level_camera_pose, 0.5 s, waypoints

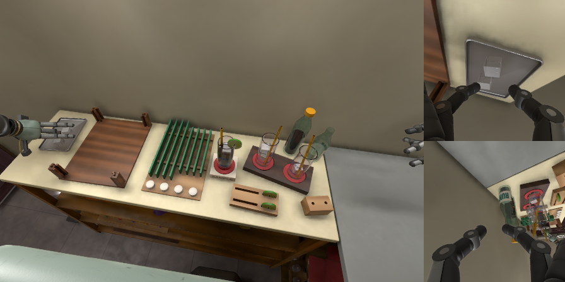R 606 478 393, -55 72 43, -62 1 -79, 23, tips 0 -21 145, 23 102 129, 0 20 147, -23 101 130. L -674 653 538, 2 86 51, -99 10 -12, 43, tips 0 31 145, 23 -102 129, 0 -30 146, -23 -102 129. Base. Head 8 52. Camera 720, 0 79 61, 100 0 0
R652620348445572543438501421023t500500500i500500500m500500500r500500500 L332663385502586551401510488043t500500500i500500500m500500500r500500500 B500500500 E500500

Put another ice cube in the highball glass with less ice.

R652620348445572543438501421024t500499500m500501500r500502499 L333673385502586551401510487043t500499500 E501500
